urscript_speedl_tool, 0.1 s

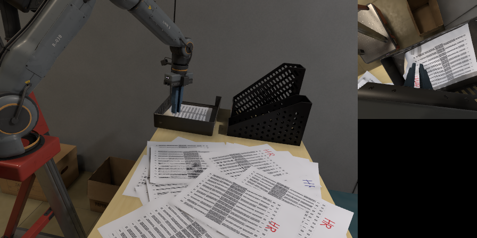R 14 419 1052, -3 100 -3, 71 4 71, 13. Camera 1225, 3 40 92, 100 -6 0

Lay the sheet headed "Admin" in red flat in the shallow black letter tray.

speedl(in_tool([-0.005, -0.025, 0.089, 0.00, 0.00, 0.00]), a=5)
rq_move(230)
